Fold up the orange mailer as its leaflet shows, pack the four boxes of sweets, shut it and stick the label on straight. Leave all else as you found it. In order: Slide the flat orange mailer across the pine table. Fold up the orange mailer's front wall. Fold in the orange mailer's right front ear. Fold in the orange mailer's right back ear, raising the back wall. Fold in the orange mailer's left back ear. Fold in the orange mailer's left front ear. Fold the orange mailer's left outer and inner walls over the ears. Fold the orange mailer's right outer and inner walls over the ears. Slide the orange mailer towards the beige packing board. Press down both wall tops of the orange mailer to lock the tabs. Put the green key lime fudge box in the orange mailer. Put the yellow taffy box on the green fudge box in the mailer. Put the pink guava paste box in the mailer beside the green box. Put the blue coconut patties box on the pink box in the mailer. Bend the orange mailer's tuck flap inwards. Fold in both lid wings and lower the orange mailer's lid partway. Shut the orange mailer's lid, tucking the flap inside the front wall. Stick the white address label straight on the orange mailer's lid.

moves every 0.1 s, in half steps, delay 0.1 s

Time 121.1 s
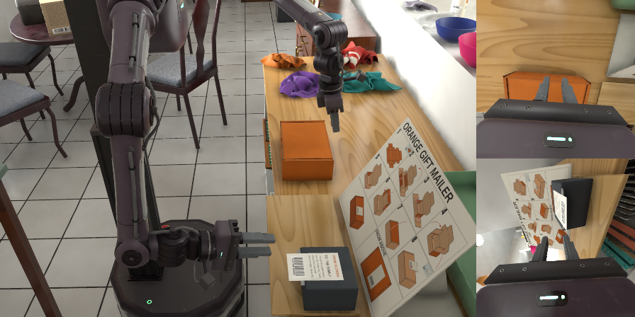C534 R511672418596520520479598500030e445586421 L567671539517599500496500400024e515573595

R491498477
hold
hold
R501498502500500500500
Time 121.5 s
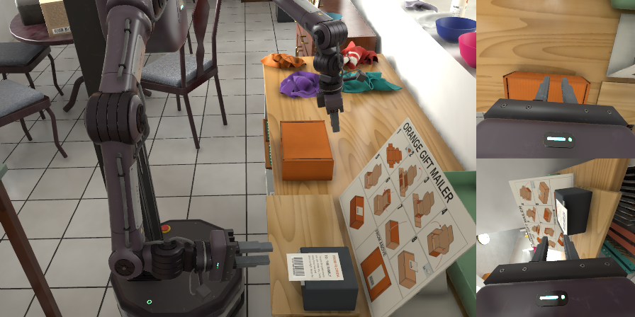C534 R510672414597517519483598500030e440591424 L567671539517599500496500400024e515573595

hold
hold
L498498501
L500498503
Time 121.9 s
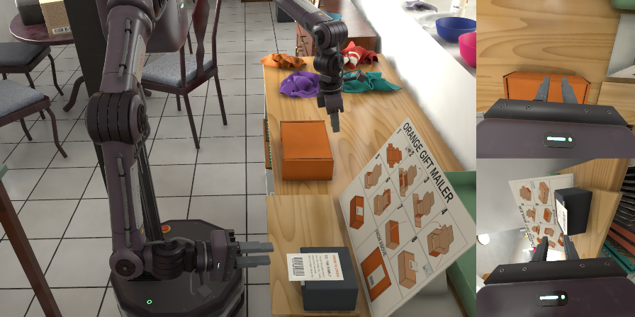C534 R510672414597517519483598500030e440591424 L567671539517599500496500400024e515573595

hold
hold
R512520499
R528540495e494562541
R535538495e496562547
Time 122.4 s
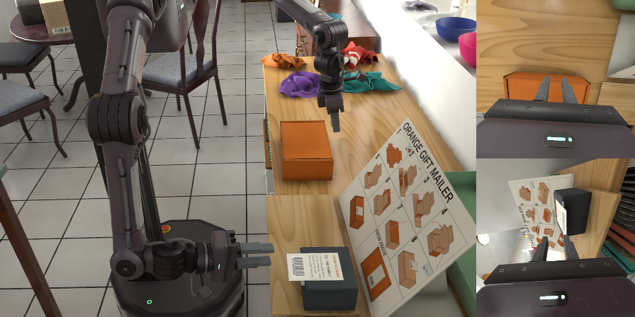C534 R511674413597517519483598500030e440594425 L567671539517599500496500400024e515573595

R535526495e505546538
R538512498500500500500e513528525
R537504501500500500470e512514511
R523498501
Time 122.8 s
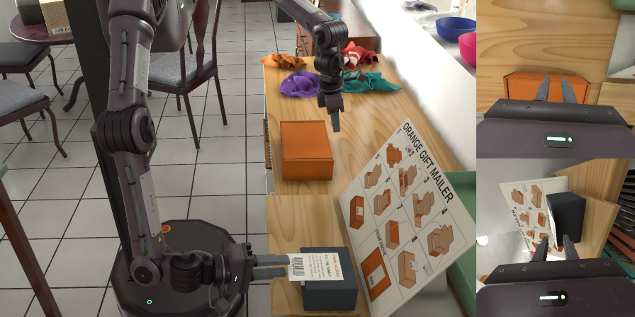C534 R520681412597517519483599500030e440604433 L567671539517599500496500400024e515573595

hold
L497498502
hold
hold
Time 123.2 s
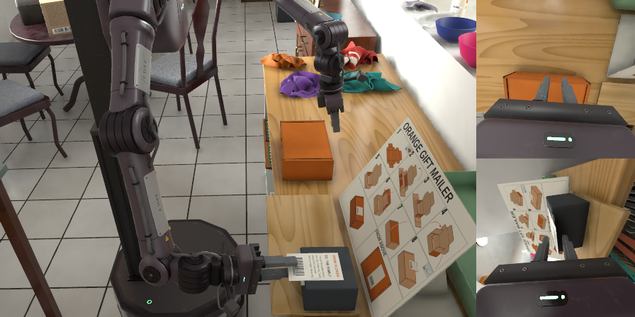C534 R523681412597517519483599500026e441604433 L567671539517599500496500400024e515573595

hold
hold
hold
hold
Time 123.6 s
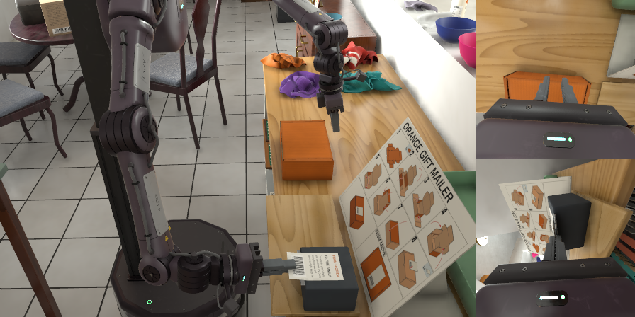C534 R523680412597516519484599500000e441604433 L567671539517599500496500400024e515573595

hold
hold
hold
hold
hold
